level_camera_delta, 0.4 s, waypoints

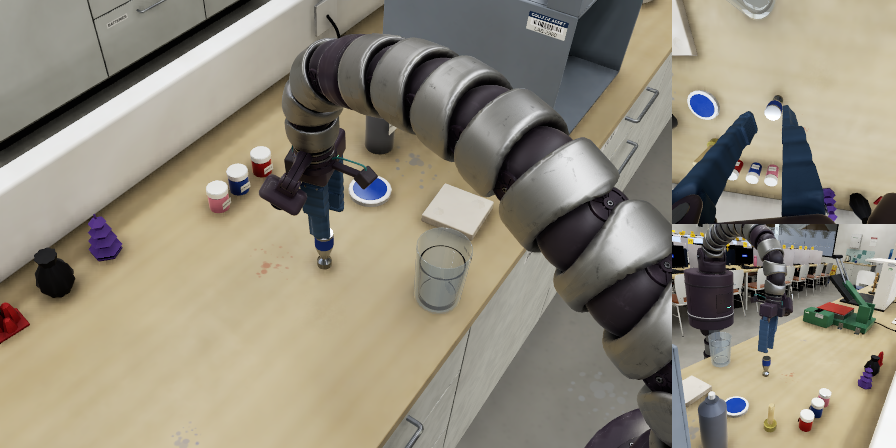R -27 878 845, 4 100 8, -36 9 -93, 48. Camera 1005, 0 72 70, 100 0 0

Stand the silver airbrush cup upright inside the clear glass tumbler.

R497510501501500501500
